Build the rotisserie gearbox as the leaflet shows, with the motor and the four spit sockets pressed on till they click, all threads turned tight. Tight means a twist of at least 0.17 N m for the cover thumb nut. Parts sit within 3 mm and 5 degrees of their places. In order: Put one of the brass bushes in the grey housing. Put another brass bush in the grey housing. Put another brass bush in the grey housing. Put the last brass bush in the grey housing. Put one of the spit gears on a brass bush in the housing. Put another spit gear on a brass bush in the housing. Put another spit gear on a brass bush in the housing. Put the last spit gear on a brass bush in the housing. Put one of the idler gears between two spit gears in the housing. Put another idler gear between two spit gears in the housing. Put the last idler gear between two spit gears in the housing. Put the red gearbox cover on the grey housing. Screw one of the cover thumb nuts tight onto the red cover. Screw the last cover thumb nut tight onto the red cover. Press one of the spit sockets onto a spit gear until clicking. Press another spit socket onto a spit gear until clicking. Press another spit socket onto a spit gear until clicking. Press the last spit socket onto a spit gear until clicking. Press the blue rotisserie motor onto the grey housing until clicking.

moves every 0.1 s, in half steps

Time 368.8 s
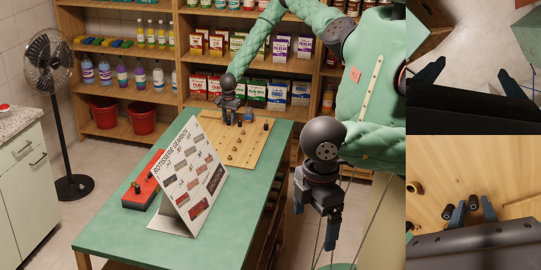C530 R530773758500600500413500549033e605629807 L555661431501600500532500405110e681624427

hold
R502496499500500500468
hold
hold
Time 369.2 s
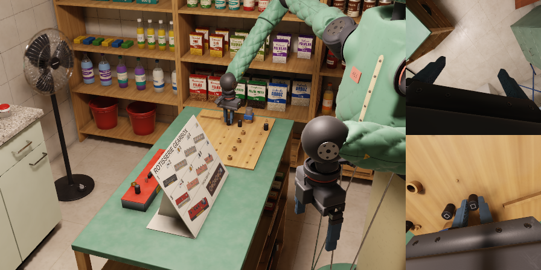C530 R530773758500600500413500549021e605629807 L555660431500600500532500405110e681624427

hold
hold
hold
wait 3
R504498499
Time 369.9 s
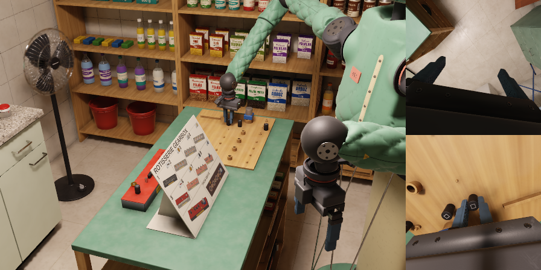C530 R530773758500600500413500549021e605629807 L555660431500600500532500405110e681624427

hold
hold
hold
R501474498e511498503
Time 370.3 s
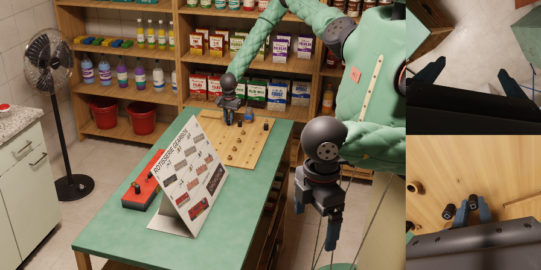C530 R530773758500600500413500549021e605629807 L555660431500600500532500405110e681624427

R495452494e518496503
R479440473
R459442448500498500500
R442452428
